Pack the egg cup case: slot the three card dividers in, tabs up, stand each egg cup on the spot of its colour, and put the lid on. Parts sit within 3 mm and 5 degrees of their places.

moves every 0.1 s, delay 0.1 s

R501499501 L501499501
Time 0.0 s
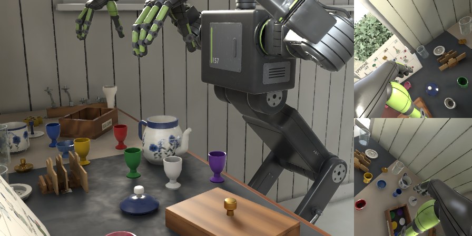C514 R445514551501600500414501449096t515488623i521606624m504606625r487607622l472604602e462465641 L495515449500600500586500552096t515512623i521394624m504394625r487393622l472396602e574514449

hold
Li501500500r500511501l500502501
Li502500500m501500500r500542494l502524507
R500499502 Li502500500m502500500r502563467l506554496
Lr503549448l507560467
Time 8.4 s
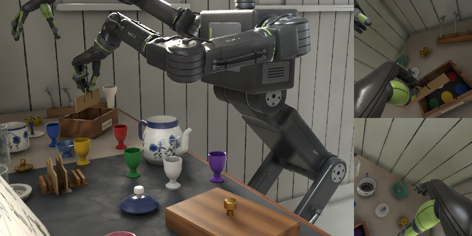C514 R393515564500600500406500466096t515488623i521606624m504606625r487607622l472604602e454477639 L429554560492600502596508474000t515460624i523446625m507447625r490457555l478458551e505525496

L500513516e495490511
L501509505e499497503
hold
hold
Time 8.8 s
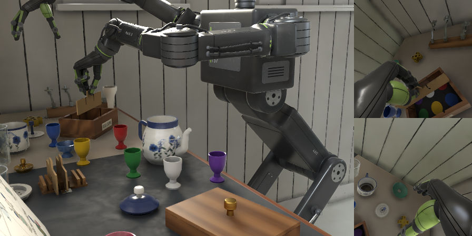C514 R393515564500600500406500466096t515488623i521606624m504606625r487607622l472604602e454476639 L428558569492600503596509472000t515460624i523446625m507447625r490457555l478458551e502519501

hold
L502501499499500501500
L502504498e500495499
L501505498e500492499
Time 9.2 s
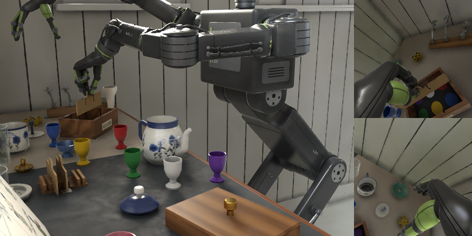C514 R393515564500600500406500466096t515488623i521606624m504606625r487607622l472604602e454476639 L428559569491600502596509472000t515460624i523446625m507447625r490457555l478458551e502519500

L500505499e498495503
L499504500
L500503500
hold
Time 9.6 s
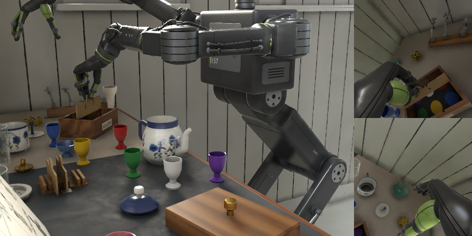C514 R393515564501600500406501466096t515488623i521606624m504606625r487607622l472604602e454476639 L427561569491600502596509473000t515460624i523446625m507447625r490457555l478458551e502517500

L501501500499500500500
hold
hold
L502498499
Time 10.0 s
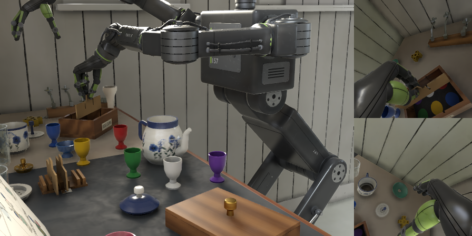C514 R393515564500600500406500466096t515488623i521606624m504606625r487607622l472604602e454476639 L427561569491600501596509472000t515460624i523446625m507447625r490457555l478458551e502517501

L502495499
L503494499
L504494499t501480491i499510496m499510494
hold
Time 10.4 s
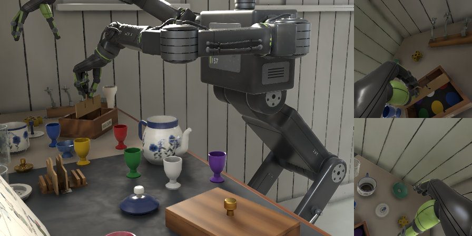C514 R393515564501600500406501466096t515488623i521606624m504606625r487607622l472604602e454476639 L427560569491600501596509472000t515460624i523446625m507447625r490457555l478458551e502517501

hold
hold
L500502500501497501500
L499505500501495501500
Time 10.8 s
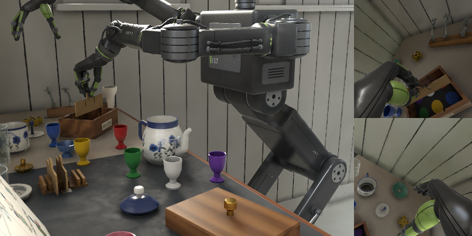C514 R393515564500600500406500466096t515488623i521606624m504606625r487607622l472604602e454476639 L428560569491600501596509472000t515460624i525447625m508446625r490457555l478458551e502516500

L499505500
L500503500
L501502500
hold
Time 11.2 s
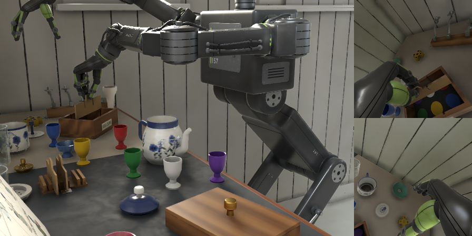C514 R393515564500600500406500466096t515488623i521606624m504606625r487607622l472604602e454476639 L427561569490599501597510477000t515460624i525447625m508446625r490457555l478458551e502518501

hold
L502498499500499500500
L503495499t502480492m497511494
L503494499500499500500
L504494499
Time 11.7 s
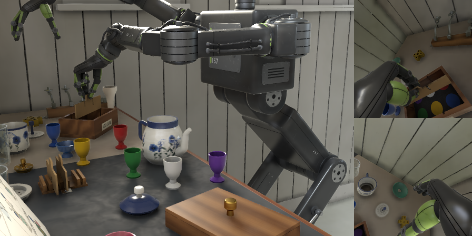C514 R393515564501600500406501466096t515488623i521606624m504606625r487607622l472604602e454476639 L427561569490599501597510478000t515460624i525447625m507446625r490457555l478458551e502517501

L504496499
hold
hold
hold
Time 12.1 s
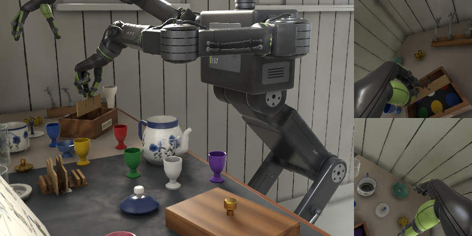C514 R393515564500600500406500466096t515488623i521606624m504606625r487607622l472604602e454476639 L428560568490600501597510478000t514460624i524447625m504447625r490457555l478458551e502517500

L501499500501500500500
L501500500502501500500
L500503499502501500500
L499505500
L499504500
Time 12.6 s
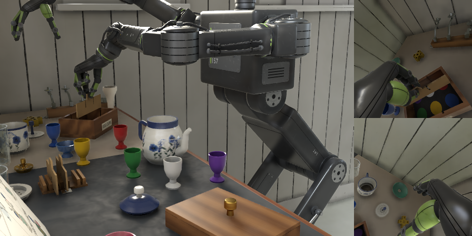C514 R393515564500600500406500466096t515488623i521606624m504606625r487607622l472604602e454476639 L427561569490599504597510478000t514460624i524447625m504447625r490457555l478458551e502518500

L500503501
hold
hold
L501499499
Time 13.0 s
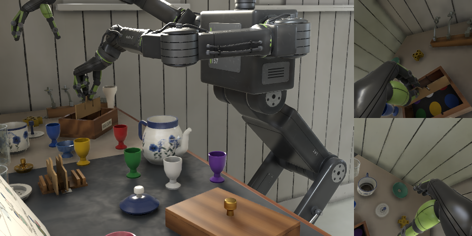C514 R393515564500600500406500466096t515488623i521606624m504606625r487607622l472604602e454476639 L427562569490599504597510477000t514460624i524447625m504447625r490457555l478458551e502519501

hold
Lt503479492i497510496m501510495
hold
L502498499499500500500
L503497500498500501500
L503497501497499501500
L503497502497499501500
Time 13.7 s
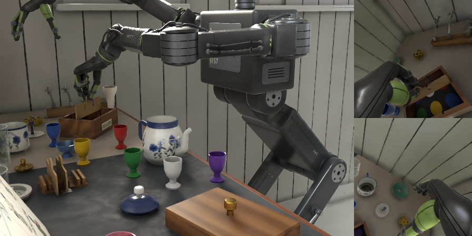C514 R393515564500600500406501466096t515488623i521606624m504606625r487607622l472604602e454476639 L427562569490599501597510478000t515460624i524447625m506446625r490457555l478458551e502518501

hold
L502498500i497511495
hold
hold
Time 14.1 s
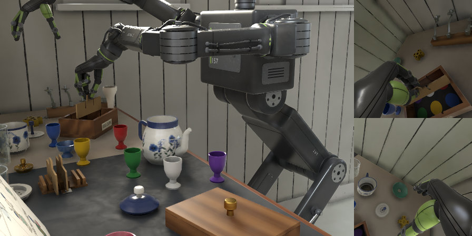C514 R393515564500600500406500466096t515488623i521606624m504606625r487607622l472604602e454476639 L428561569489599499597510478000t514460624i524447625m506446625r490457555l478458551e502517502

hold
L501499500500499499500
L501500500
L500500500500501499500
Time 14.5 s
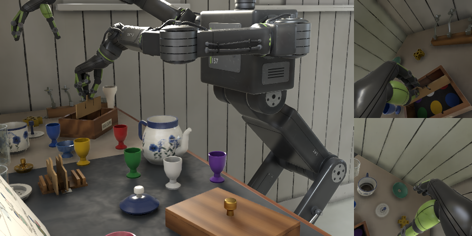C514 R393515564500600500406500466096t515488623i521606624m504606625r487607622l472604602e454476639 L427561569490600499597509479000t514460624i524447625m506446625r490457555l478458551e502517502

L499500499500502499500
L502499499501499500500
L504499499501496500500
L503500499501498500500
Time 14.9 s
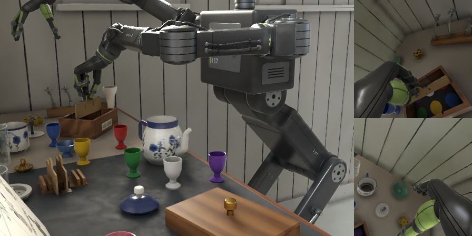C514 R393515564500600500406500466096t515488623i521606624m504606625r487607622l472604602e454476639 L427562569491600500597509478000t514460624i524447625m506446625r490457555l478458551e502517502

L501500499501501500500e499498501
L500500499501502500500
L500499499501501500500
hold
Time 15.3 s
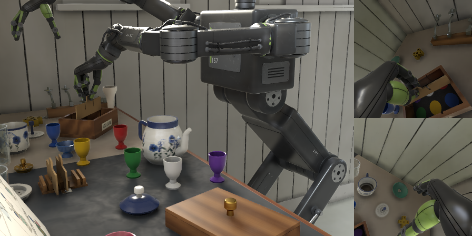C514 R393515564500600500406500466096t515488623i521606624m504606625r487607622l472604602e454476639 L427562569491600501597509479000t514460624i524447625m506446625r490457555l478458551e502517502

L501499499501500500500
hold
hold
L502502500499500500500
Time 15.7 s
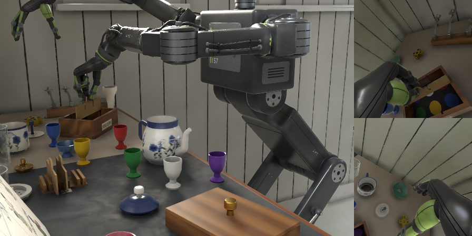C514 R393515564500600500406500466096t515488623i521606624m504606625r487607622l472604602e454476639 L427562569492600502597509479000t514460624i524447625m506446625r490457555l478458551e502518501

L502505500
L502510500
L501514499
L501516499
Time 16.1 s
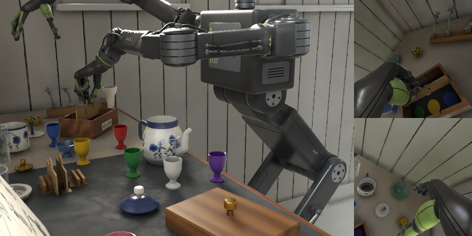C514 R393515564500600500406500466096t515488623i521606624m504606625r487607622l472604602e454476639 L427566569492600501597508479000t514460624i524447625m506446625r490457555l478458551e502519502

L501516499
L502512500
L501507500
L501503500
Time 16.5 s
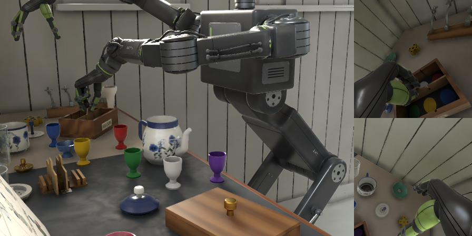C514 R393515564500600500406500466096t515488623i521606624m504606625r487607622l472604602e454476639 L427572569492600501597508479000t514460624i524447625m506446625r490457555l478458551e502523502

hold
hold
L502498500t501489496i498506498m500505498
L502495500t500501500i500501500m500501500
